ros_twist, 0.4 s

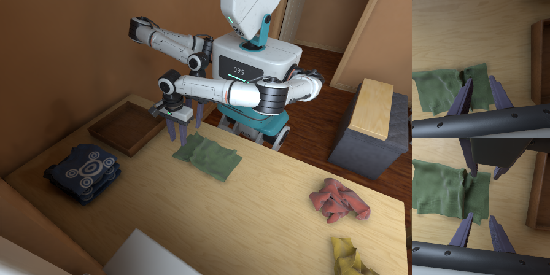R 330 -87 88, 21 3 -98, 17 -99 0, 40. L 442 -63 87, 0 0 -100, 17 -99 0, 40. Base. Camera 815 402 690, -54 -46 -71, -65 76 0

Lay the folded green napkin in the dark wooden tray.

right_twist: {linear: {x: 0.004, y: -0.020, z: 0.000}, angular: {x: 0.02, y: 0.02, z: 0.03}}
right_gripper: {position: 0.040}
left_twist: {linear: {x: 0.002, y: -0.020, z: 0.001}, angular: {x: 0.01, y: 0.01, z: 0.02}}
left_gripper: {position: 0.040}
cmd_vel: {linear: {x: 0.000, y: 0.000}, angular: {z: 0.000}}
